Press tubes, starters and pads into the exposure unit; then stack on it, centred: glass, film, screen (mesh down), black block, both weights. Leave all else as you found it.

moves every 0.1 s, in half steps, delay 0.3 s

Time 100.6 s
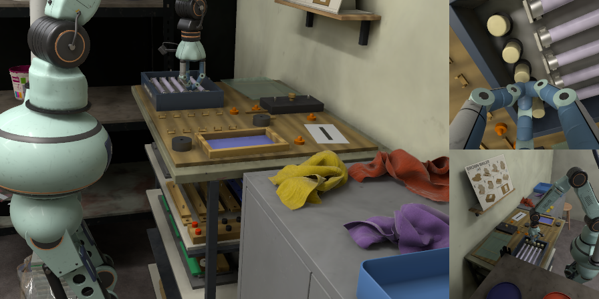C521 R477603650500600500557500582000t500496645i505504645m496504646e436477607

R503524500
R498526499t500537465i458475445m543474443
R498526499t500539463i457474441m544473440
R498528499
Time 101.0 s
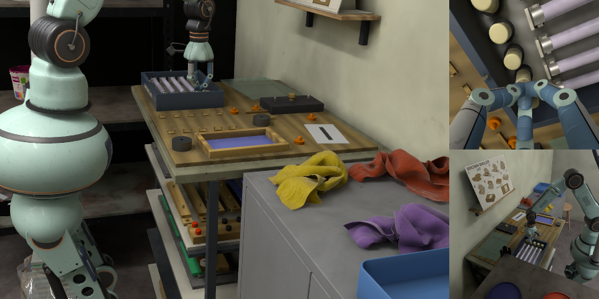C521 R483604653500600500557500582000t500496645i505504645m496504645e439480609

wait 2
R498510499
R503494500
R521482505
R538476513
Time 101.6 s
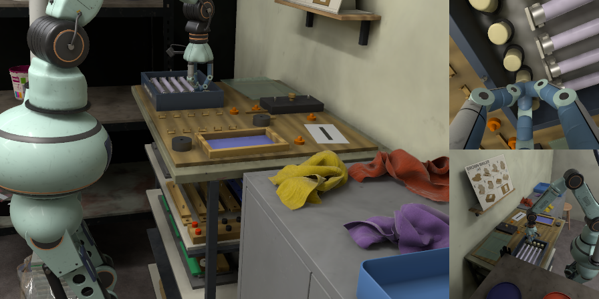C521 R483604653501600501557499582000t500496645i505504645m496504645e440480609

R538490513
R530508510
R515520506
R504526501
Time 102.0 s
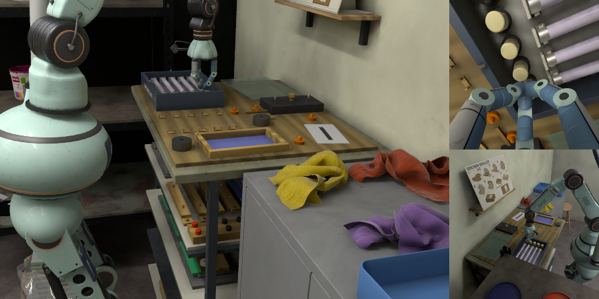C521 R487601654500600500557500582000t500496645i505504645m496504646e441481609

R498526499t500537465i458475445m543474443
R497528498t500539463i457475441m544473440
R498528499
hold
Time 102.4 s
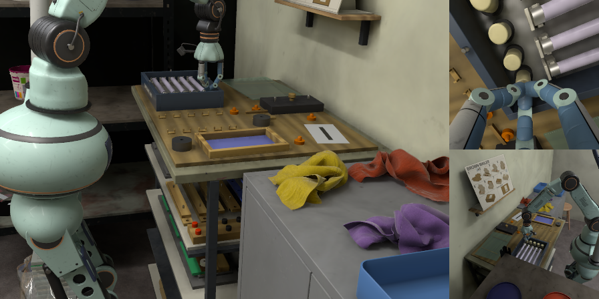C521 R491604655500600500557500582000t500496645i505503645m496504646e444483611

hold
R498508499t500536468i459476449m541475448
R502488497t500518486i475485476m525484476
R517466483499502502500t500494499i501500497m498499497
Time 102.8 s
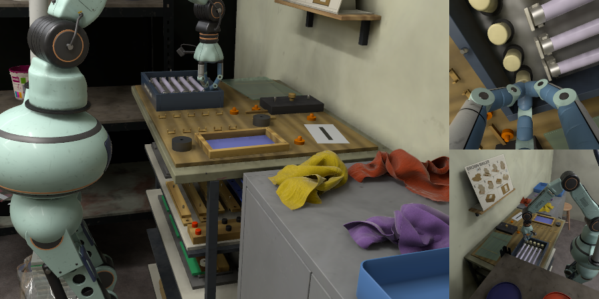C521 R491604655501600501557499582000t500496645i505504645m496504645e444483611

R535452466500504500500t500484501i512506501m487506501
R552476446500506500500
R567504435500508500500t500490502
R574518430500508500500
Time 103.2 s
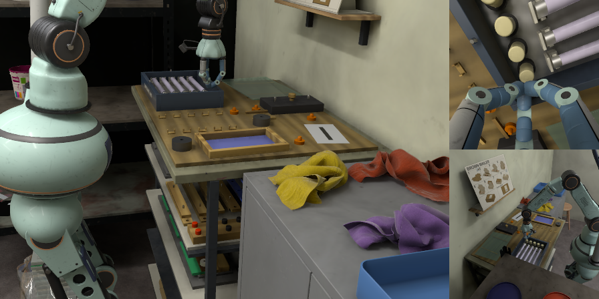C521 R494600653500600500557500582000t500492645i506503644m494503645e443482609

R567520435500508500500
R546526454500506500500
R522532477
R509522492
